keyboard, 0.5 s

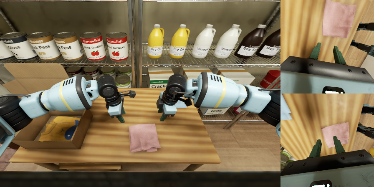R 110 474 329, -14 99 4, 8 5 -100, 40. L -91 477 322, 18 98 0, 3 0 -100, 42. Base. Head 0 44. Camera 1439, 0 69 72, 100 0 0

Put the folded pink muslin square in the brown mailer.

R> a9 f17 w7 k1 j1 L> d11 f17 w5 q1 l1
